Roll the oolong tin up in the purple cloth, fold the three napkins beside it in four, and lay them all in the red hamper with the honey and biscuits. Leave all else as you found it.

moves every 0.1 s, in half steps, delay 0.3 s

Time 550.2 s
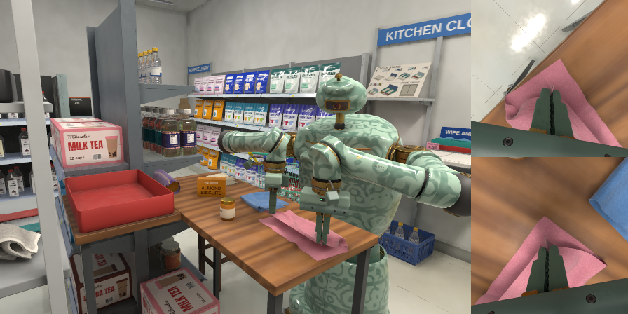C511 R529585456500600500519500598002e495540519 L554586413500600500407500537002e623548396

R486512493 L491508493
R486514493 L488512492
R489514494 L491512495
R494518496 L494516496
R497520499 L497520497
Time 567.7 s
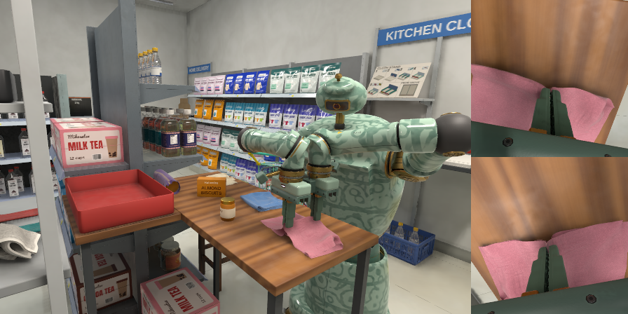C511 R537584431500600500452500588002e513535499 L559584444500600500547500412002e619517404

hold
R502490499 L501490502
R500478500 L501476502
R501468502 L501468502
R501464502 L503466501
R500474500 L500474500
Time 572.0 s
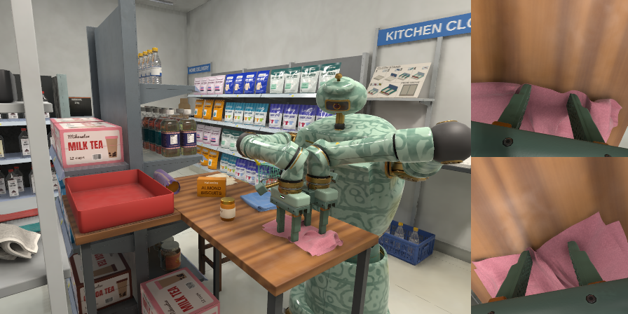C511 R537592431500600500452500588050e512539499 L559593444500600500548500412050e617521403

R494470511500508500500 L509468490500510500500
R484476524500514500506 L515474479500518500505
R476480537500516500500 L523480467500524500500
R471482546500518500505e459500538 L531482460500524500506
R472486548500518500500 L531488460499524498500
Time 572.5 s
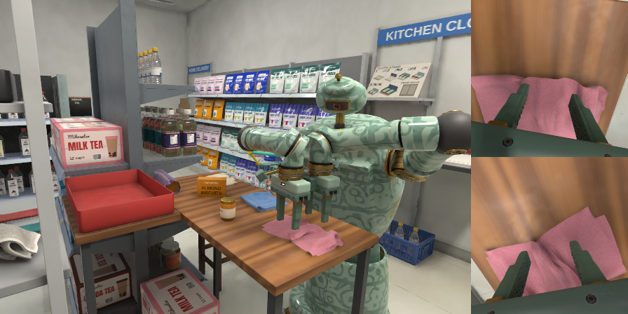C511 R536582433500600500456500590061e511533502 L560582443500600500543500410060e622516403

R478492541502518499500 L527492466499524498500
R484498530502522499500 L518496474499528498500
R492500523500526500505 L512498480500532500504
R495500519500528500500 L506500483500532500500
R497498519502530499500 L504500483500532500503
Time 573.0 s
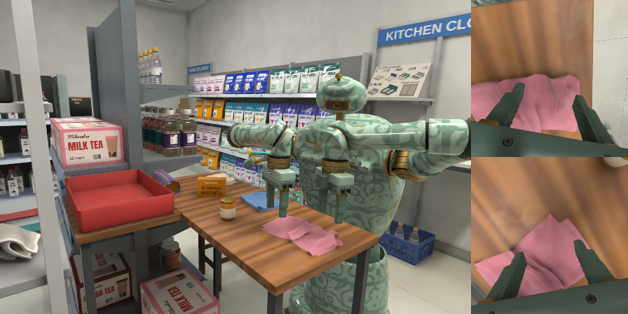C511 R529579443500600499469501595066e503533510 L567579433500600500524500403066e632519400

R500500517502528499500 L502500482500532500500
R503500518500528500504 L500500483499534498500
R503500518500528500500 L498500484499534498500
R502500516500528500503 L496500484498532501504
R506500515500528500500 L493502483498532501500
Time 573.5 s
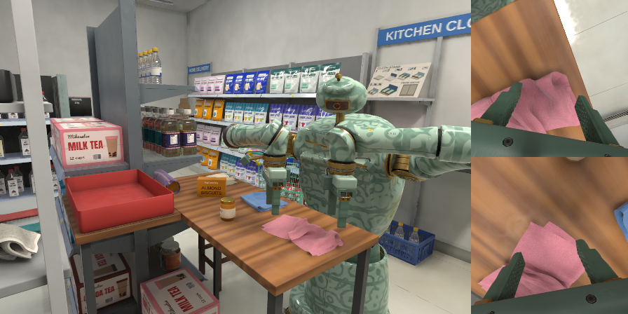C511 R528579448500600500495500600071e499534514 L568579428500600500494500400073e635523398

R507502512500528500500 L491500484500532500503
R506502510500528500500 L491500488500532500500
R508500510500528500500 L492502490500534500500
R512502508500528500500 L488502492500532500500
R513504506500526500503 L484504491500530500500
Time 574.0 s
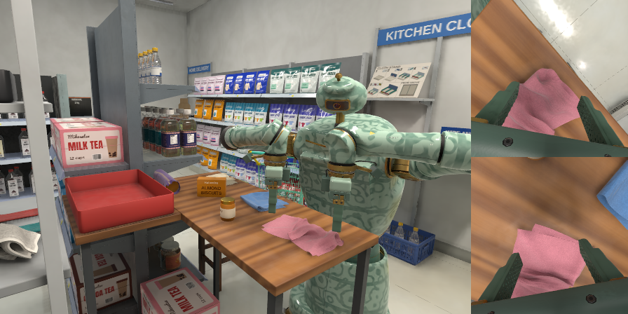C511 R529579452500600499521501598078e497536516 L567579423500600500464500407080e635527397

R515506505502526499500 L480506493498528501500
R516508502502526499500 L480510493498528501500e480524497
R515508500500524500500 L481510495500528500500
R515510500500524500500 L481512495500528500500
R513510501500526500500 L484512498498528501500
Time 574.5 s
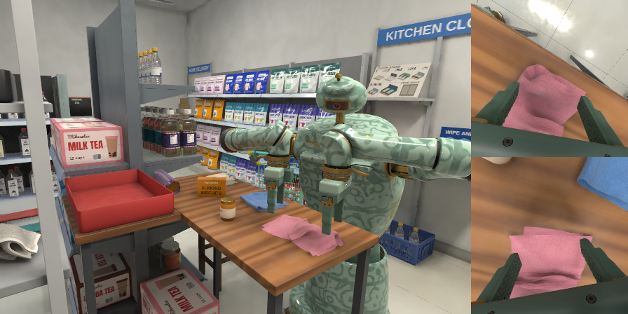C511 R532580453500600500546500589081e497539516 L563580421500600500438500421080e631531396

R509512501500524500500 L490514502500528500500
R506514498500514500500 L494514502
R504516499 L498516501500506500500
R502516499 L499516503
R502518499 L500518504
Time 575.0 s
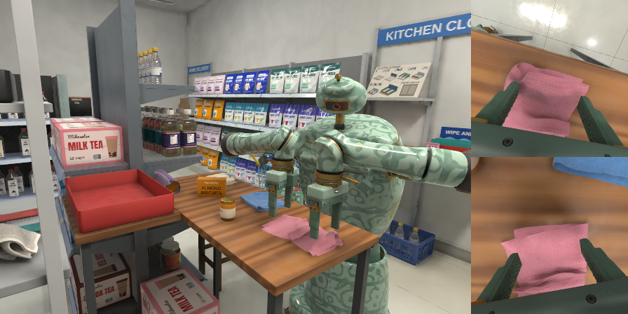C511 R535584453500600500566500575081e498543513 L558584420500600500419500442080e626537396

R502520499 L500520504
R503522501 L501522502
R503522501 L500522500
R502522499 L501522502
R500514500 L501514502
